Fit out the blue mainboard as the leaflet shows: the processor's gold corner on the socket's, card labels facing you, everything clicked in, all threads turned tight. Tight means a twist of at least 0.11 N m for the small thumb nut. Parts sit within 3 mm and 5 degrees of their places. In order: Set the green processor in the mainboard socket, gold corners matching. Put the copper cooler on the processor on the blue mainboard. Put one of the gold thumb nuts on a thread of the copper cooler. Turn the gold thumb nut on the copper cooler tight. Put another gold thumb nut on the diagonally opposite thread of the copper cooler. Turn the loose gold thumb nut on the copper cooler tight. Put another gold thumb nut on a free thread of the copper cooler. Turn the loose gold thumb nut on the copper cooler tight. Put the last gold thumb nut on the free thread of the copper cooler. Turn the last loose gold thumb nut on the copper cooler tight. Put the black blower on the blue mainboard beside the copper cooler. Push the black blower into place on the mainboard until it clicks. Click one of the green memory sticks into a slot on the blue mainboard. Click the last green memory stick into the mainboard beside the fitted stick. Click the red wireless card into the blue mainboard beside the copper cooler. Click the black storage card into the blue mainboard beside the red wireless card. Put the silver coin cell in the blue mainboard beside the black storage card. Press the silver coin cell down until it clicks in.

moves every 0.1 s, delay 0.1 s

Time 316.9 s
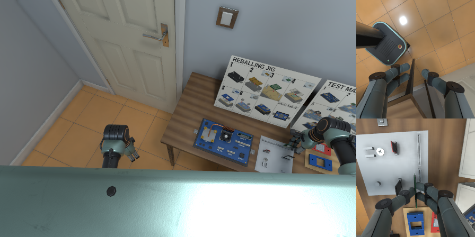C564 R642698309500600500536500593000t500492645i512507646m488507646e613607242 L445696300497600497437501578024t500521645i512480647m488480646e445625223

hold
hold
hold
R495495499
R489490500
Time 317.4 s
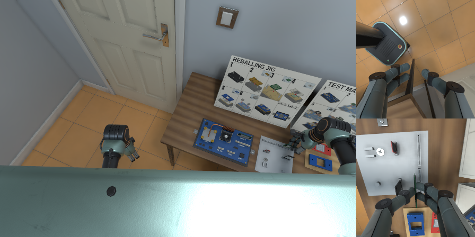C564 R642698309500600500536500593000t500492645i512507646m488507646e613607242 L445696300497600497437501578024t500521645i512480647m488480646e445625223

R478486502501500499500
R468485503
R458488505502500500500
R450492506502500500500
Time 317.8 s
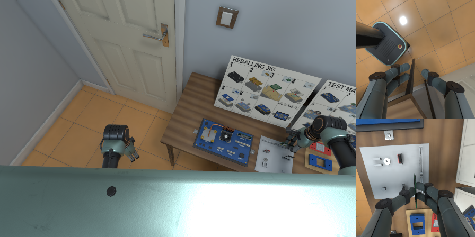C564 R633693310501600501536499593000t500492645i512507646m488507646e614607237 L444696300497600497437501578024t500521645i512480647m488480646e444625223

R447496506502500500500
R445498507
R447500506501500499500
R448501507502500499500
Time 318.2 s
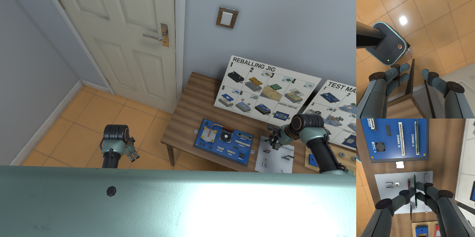C564 R612692313501600503536497593000t500492645i512507646m488507646e605614234 L445696300497600497437501578024t500521645i512480647m488480646e445625223

R454506505
R462511504501500500500
R472514503501500500500
R479515502
